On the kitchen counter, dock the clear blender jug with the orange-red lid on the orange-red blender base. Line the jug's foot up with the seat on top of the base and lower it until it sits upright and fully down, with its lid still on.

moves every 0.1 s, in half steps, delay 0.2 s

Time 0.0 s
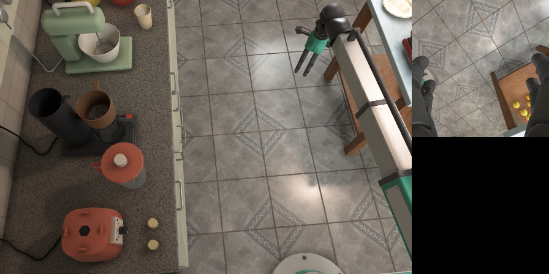C568 R606755442497600508545494589126t518426647i518574647m482574647r482426647e612693412

hold
R493500493500498502500
R478500482499496506500
R461498469498494513500
R447496457497490517500
R430494444498488523500
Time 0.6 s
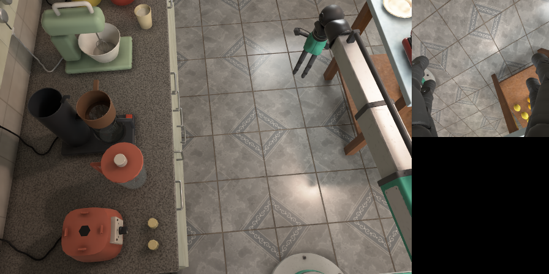C568 R601755438492599507543497590126t518426647i518574647m482574647r482426647e610693409

R416490433497486529500
R408486424498482531500
R407482422498482531500
R409478422498484531500
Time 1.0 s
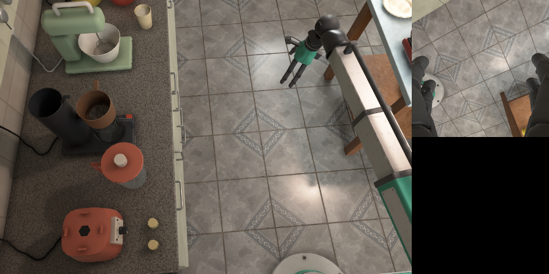C568 R585753426475597505534504594126t518426647i518574647m482574647r482426647e607693401

R410476424500484531500
R412472423500484531500
R411470421500484531500
R414466423500484531500
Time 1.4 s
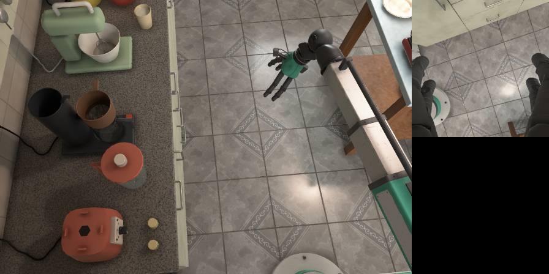C568 R564748409453588500520510597126t518426647i518574647m482574647r482426647e600693387

R416464423502484530500
R418462422502484530500
R417458420502486530500
R419458420502488530500
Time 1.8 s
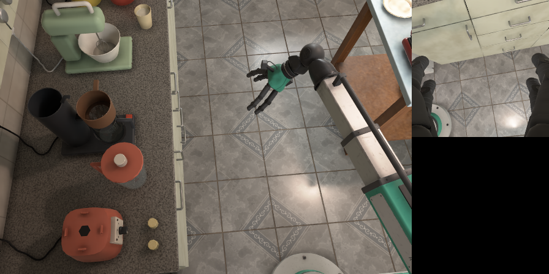C568 R542739389433574493503512599126t518426647i518574647m482574647r482426647e591693370

R419456418502486530500
R421452420502486530500
R423452419500488531500
R425450419499490529500
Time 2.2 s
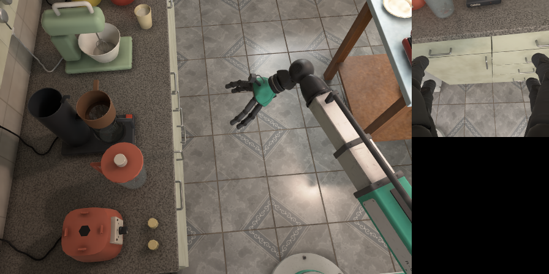C568 R525730374421560488492510599126t518426647i518574647m482574647r482426647e585693360

R425448419502490530500
R427446418502490530500
R431446416499490529500
R431444416497492529500
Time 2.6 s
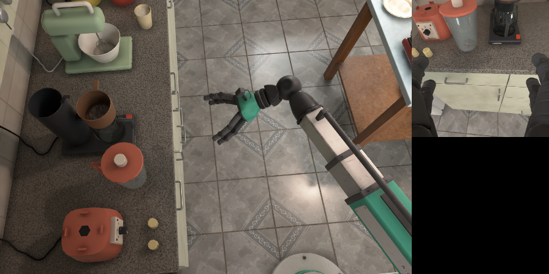C568 R506717353410539481481505598126t518426647i518574647m482574647r482426647e574693343

R433442415497492529500
R440446422497494527500
R451454434498496523500
R461464448498496519500
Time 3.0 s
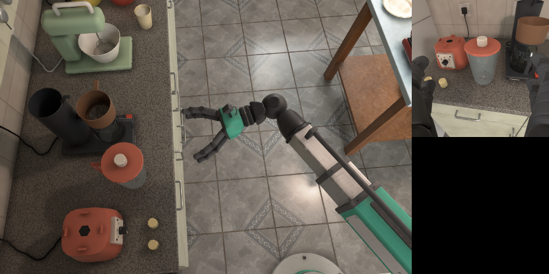C568 R492707337405521476476502597126t518426647i518574647m482574647r482426647e566693333

R472474463496498513500
R484484479498498509500
R494492491
hold
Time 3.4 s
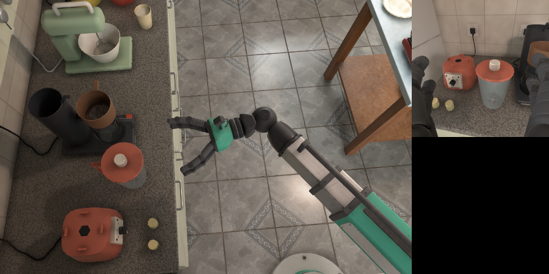C568 R484699327404510474474500596126t518426647i518574647m482574647r482426647e559693324

hold
hold
R502504502
R500512500e502512500
R500522500e500522498
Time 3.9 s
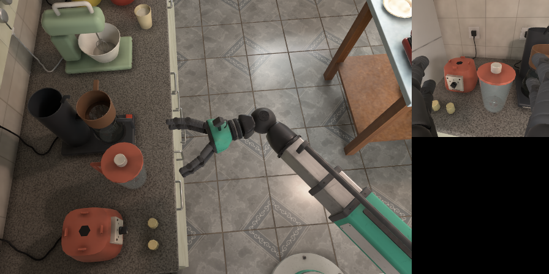C568 R484699326404509473473500596126t518426647i518574647m482574647r482426647e559693323

R500532500e500532498
R500542500e500538498
R500552500e500544498
R500556500e500544498
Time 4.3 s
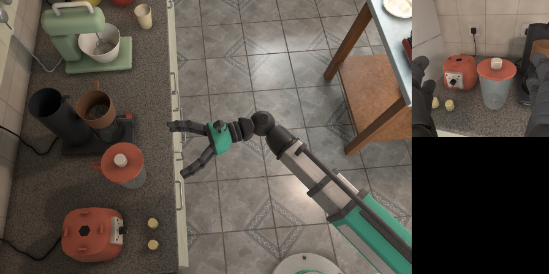C568 R484704326404508473473500596126t518426647i518574647m482574647r482426647e559698323

R500554500e500542498
R500550500e500542500
R500550500e500542500
R500548500e500542500
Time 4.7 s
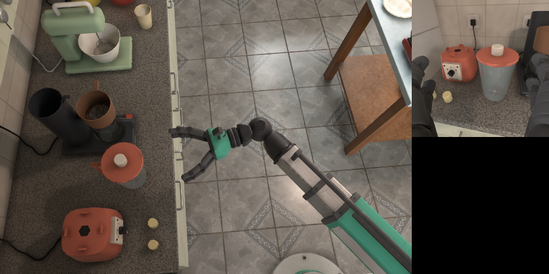C568 R484716326404510473473500596126t518426647i518574647m482574647r482426647e559708323

R500548500e500542498
R500550500e500542498
R500550500e500542500
R500550500e500542500
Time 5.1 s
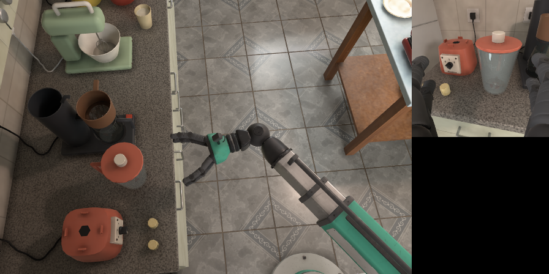C568 R484726326404510473473500596126t518426647i518574647m482574647r482426647e559718323

R500546500e500542500
R500548500e500542500
R500548500e500542500
R500548500e500542500
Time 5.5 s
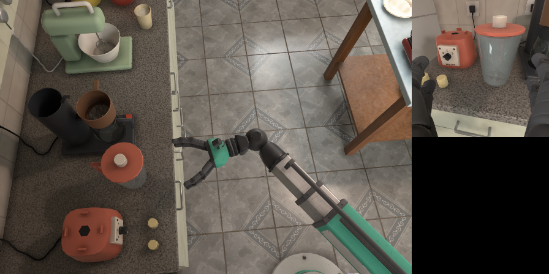C568 R484735326404510473473500596126t518426647i518574647m482574647r482426647e559728323

R500548500e500542500
R500542500e502542500
R500532500e502540500
R500520500e502524500
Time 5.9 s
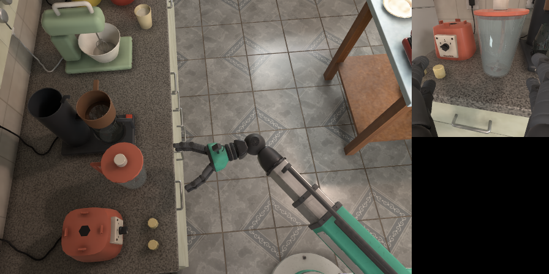C568 R484745326404510473473500596126t518426647i518574647m482574647r482426647e559738323

hold
R500500500
hold
hold
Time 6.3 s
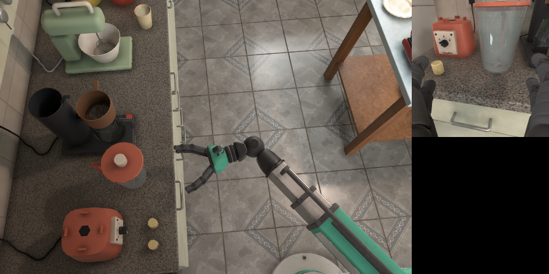C568 R484749326404509473473500596126t518426647i518574647m482574647r482426647e559744323

R485500499500504500500
R469500498500508500500
R450500495500510500500
R434500496500512500500
R416502496500516500500
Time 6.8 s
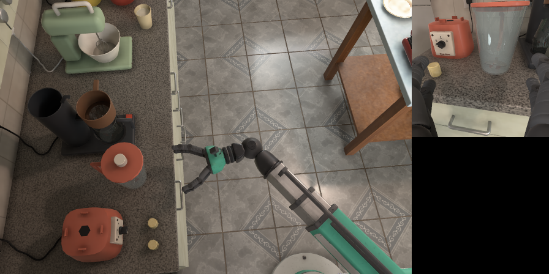C568 R481749326403509476476500597126t518426647i518574647m482574647r482426647e556744322

R404502498500520500500
R398500499500522500500
R400500499500522500500
R412500499500518500500
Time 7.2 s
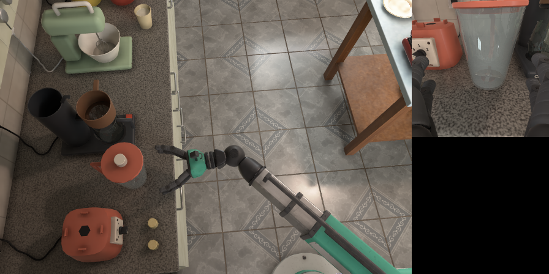C568 R460749326401509490490500599126t518426647i518574647m482574647r482426647e537744314

R429500500500514500500
R453500501500510500500
R473500499500506500500
R484498501500504500500
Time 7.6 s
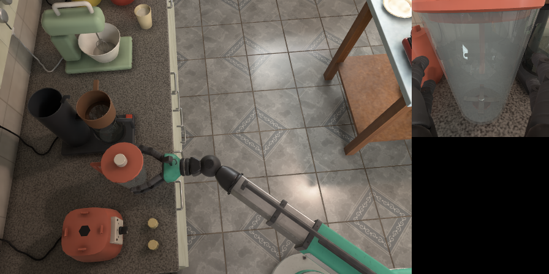C568 R443749326400509501501500600126t518426647i518574647m482574647r482426647e524744310

R486500501
R490500500500502500500
hold
hold
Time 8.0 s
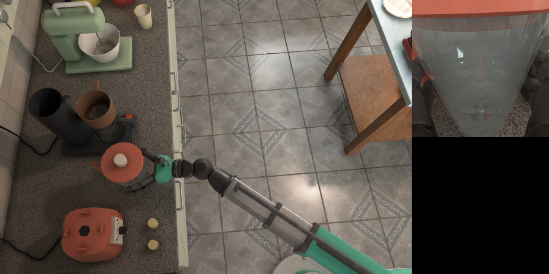C568 R438749327401509505505500600126t518426647i518574647m482574647r482426647e520744309

hold
Rt500505500i500495500m500495500r500505500
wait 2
Rt500503500i500496500m500496500r500504500
Rt500503500i500496500m500496500r500504500
Rt500503500i500496500m500496500r500504500
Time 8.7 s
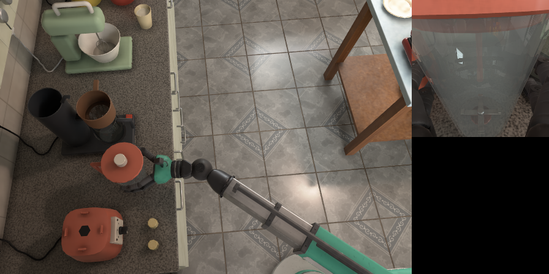C568 R438749327401509505505500600119t518432647i518567647m482567647r482433647e519744309

Rt500503500i500496500m500496500r500504500
Rt500498500i500496500m500496500r500504500
Ri500496500m500496500r500504500
Ri500501500m500496500r500504500
Rm500496500r500499500
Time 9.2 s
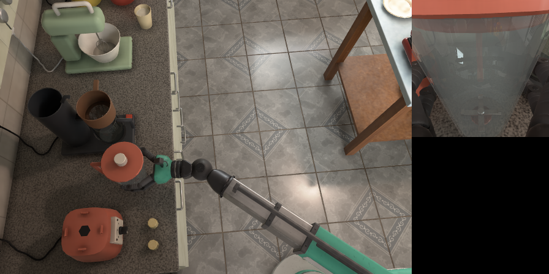C568 R438749327401509505505500600115t518433647i518563647m482562647r482438647e519744309

Rm500501500
Rt500511502i500486502m500489502r500512502
Rt500520503i500472502m500476502r500527502
Rt500527502i500463500m500465499r500537500
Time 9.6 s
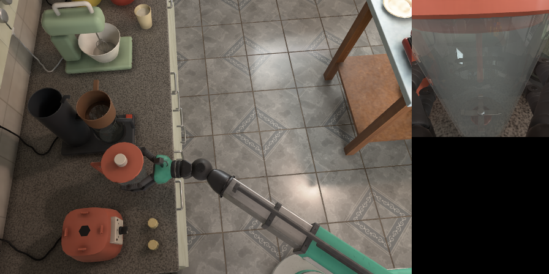C568 R438749327401509505505500600117t518431647i518564647m482560647r482437647e519744309

Ri500464500m500466499
Rm500466499
Rt500523502
hold
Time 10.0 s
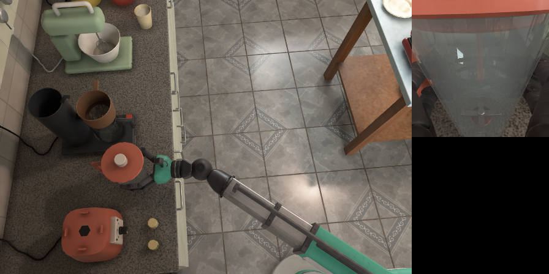C568 R438749327401509505505500600109t518436647i518561647m482558647r482441647e519744309

hold
R500496500
R500488500e500488500
R502474500e500476500
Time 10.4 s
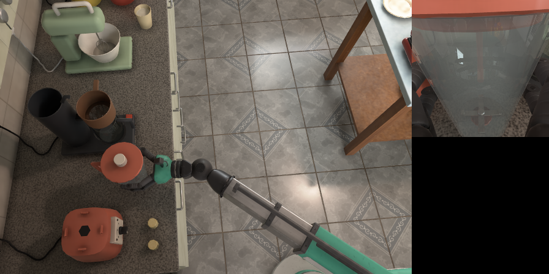C568 R438749327401509505505500600109t518436647i518561647m482558647r482441647e519744309

R502460500e500464500
R500448500e500456500
R500440500e500456500
R502442500e500456500
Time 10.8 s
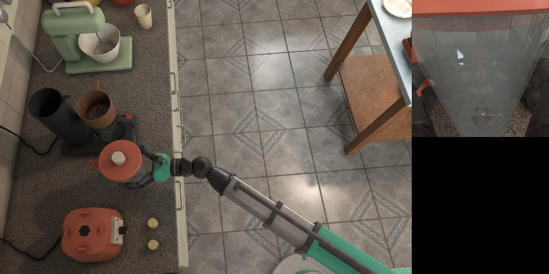C568 R438743327401509505505500600109t518436647i518561647m482558647r482441647e519738309

R502446500e500458500
R500450500e500458500
R500450500e500458500
R500450498e500458500
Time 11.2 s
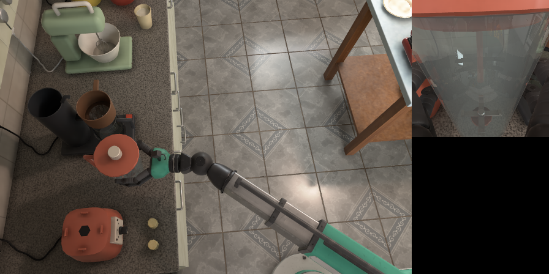C568 R438731327400507505505500600109t518436647i518561647m482558647r482441647e519728309

R500450498e500458500
R500450500e500458500
R502450500e500458502
R502452500e500458502
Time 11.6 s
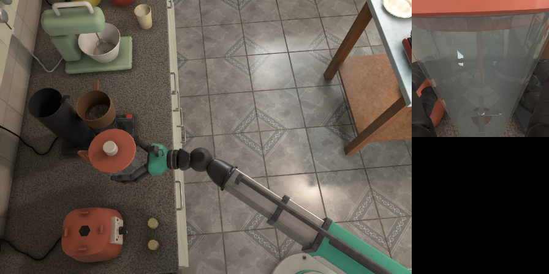C568 R438721327400507505505500600109t518436647i518561647m482558647r482441647e519718309

R502460500e500458502
R500474500e500468502
R500488500
hold
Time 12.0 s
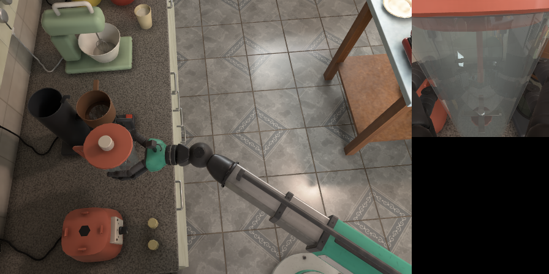C568 R438713327401509505505500600109t518436647i518561647m482558647r482441647e519708309

hold
hold
hold
R496498489
R489498476
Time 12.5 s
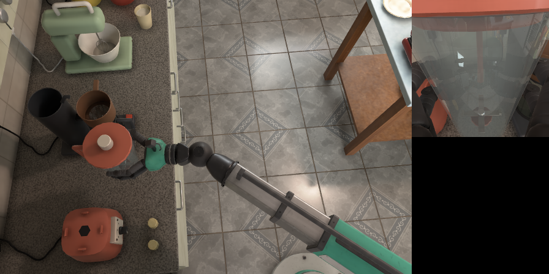C568 R438712327401509505505500600109t518436647i518561647m482558647r482441647e519707309

R481498463
R474498452
R467498437
R464498428
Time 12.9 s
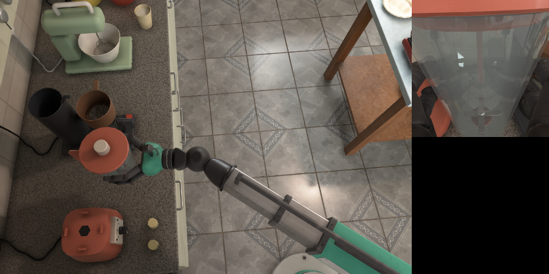C568 R434712321401509505505500600109t518436647i518561647m482558647r482441647e516707302

R461498424
R461498424
R461498424
R461498424
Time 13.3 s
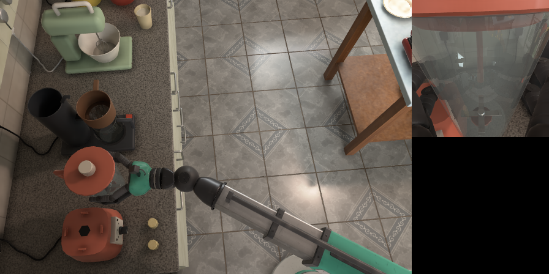C568 R427712307401509506506500600109t518436647i518561647m482558647r482441647e510707292

R461498424
R461498426
R467498435
R474498448500498500500
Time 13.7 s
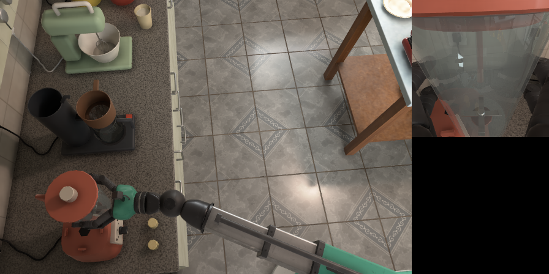C568 R418712290401509506506500600109t518436647i518561647m482558647r482441647e502707277

R483498465
R490498480
R495498487
R496498489
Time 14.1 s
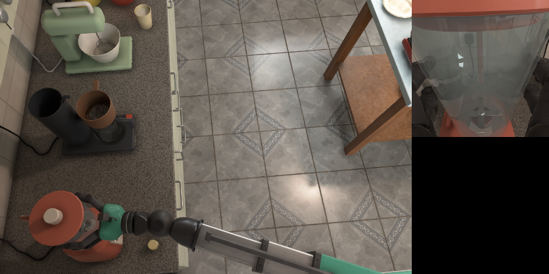C568 R411712278401509505505500600109t518436647i518561647m482558647r482441647e496707267

R497498493
hold
hold
hold
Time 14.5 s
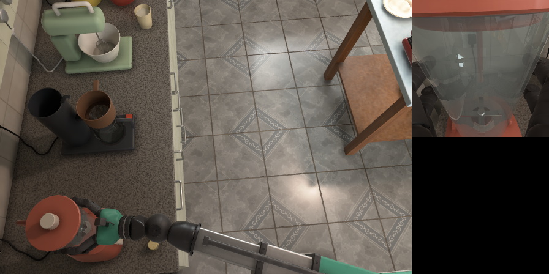C568 R410712276401509505505500600109t518436647i518561647m482558647r482441647e495707266

R502508500e500510500
R502522500e500524500
R500530500e500532500
R500526500e500528500
Re500514498
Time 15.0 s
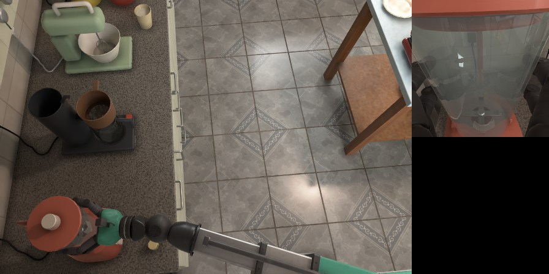C568 R410716276401509505505500600109t518436647i518561647m482558647r482441647e495711266

hold
hold
hold
R500502500t500518502i500472501m500475500r500526501
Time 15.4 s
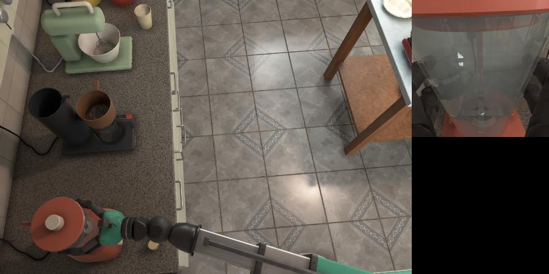C568 R410718276400509505505500600109t518436647i518561647m482558647r482441647e495713266

Rt500506501i500491501m500491501r500509501
Rt500499500i500501500m500501500r500499500
Rt500498500i500502500m500502500r500498500
Rt500497500i500503500m500503500r500497500
Rt500496500i500503501m500503501r500496501
Rt500493500i500509500m500512500r500489500
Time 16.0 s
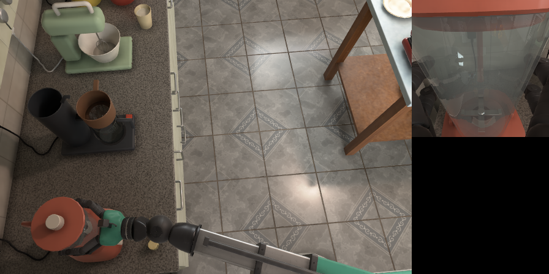C568 R410718276401509505505500600115t518433647i518564647m482560647r482438647e495712266

Rt500494500m500511500
Rm500509499
Ri500502500
R502500502r500499500
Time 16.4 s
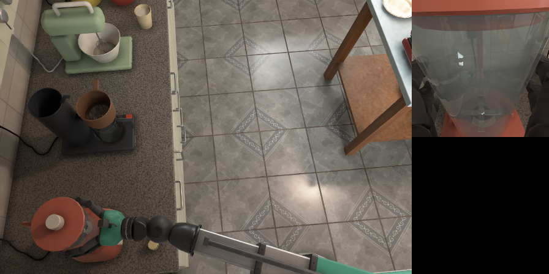C568 R410718276401509505505500600126t518426647i518573647m482572647r482427647e495712266

R512500500
R526500499
R544500497
R559502499
R575500498
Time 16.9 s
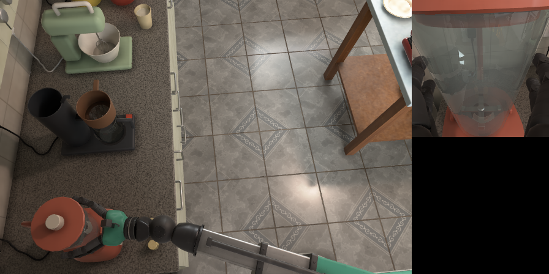C568 R413718276401509505505500600126t518426647i518574647m482574647r482426647e498712265

R587500495
R593500496
R591500497
R579502497
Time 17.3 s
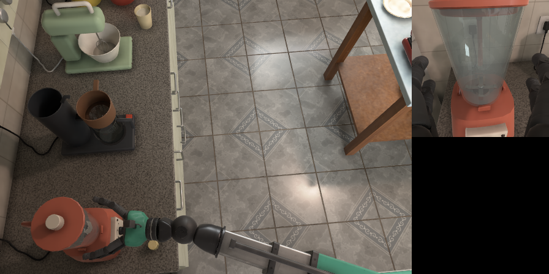C568 R432718275401509505505500600126t518426647i518574647m482574647r482426647e519712264

R565502498
R547500499
R533500500
R516502499
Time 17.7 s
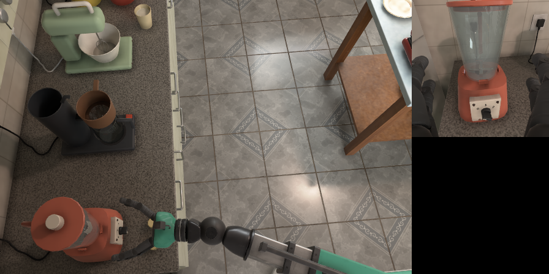C568 R447718274401509505505500600126t518426647i518574647m482574647r482426647e531712262

hold
hold
R500500500
hold
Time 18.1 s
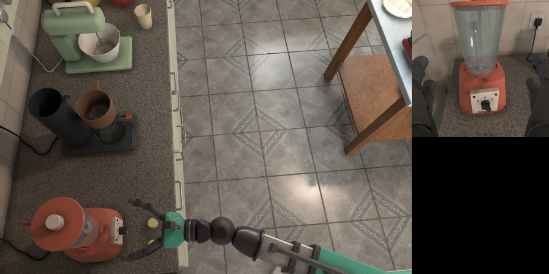C568 R451718274401509505505500600126t518426647i518574647m482574647r482426647e536712262

hold
hold
hold
hold
